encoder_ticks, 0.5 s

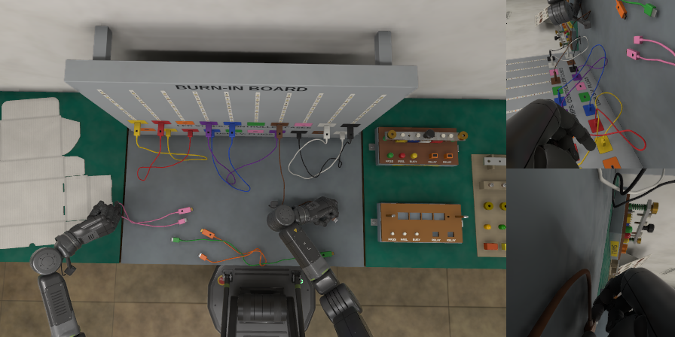R joints 19 -1 -38 71 -50 -114 43, 382 -220 5, -44 -68 -59, 80 -59 8, 4, tips 17 33 106, 18 60 108, 7 44 64, -10 42 57, -22 41 52. L joints -15 51 27 90 108 -67 -135, 411 482 163, 81 0 -59, 0 100 -1, 17, tips 15 -24 124, 15 -69 125, 6 -43 74, -10 -40 66, -21 -39 60. Torso joints 382. Base. Camera 384 61 1275, 13 -1 -99, 1 -100 1
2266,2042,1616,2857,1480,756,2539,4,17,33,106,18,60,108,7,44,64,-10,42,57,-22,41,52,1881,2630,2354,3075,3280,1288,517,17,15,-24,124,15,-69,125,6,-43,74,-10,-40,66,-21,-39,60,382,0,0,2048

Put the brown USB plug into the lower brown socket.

2236,2048,1642,3021,1400,741,2375,0,19,40,102,20,50,103,7,45,63,-10,43,56,-22,42,51,1882,2629,2353,3074,3280,1288,516,16,16,-24,124,15,-69,125,6,-43,74,-10,-40,66,-21,-39,60,383,0,0,2048
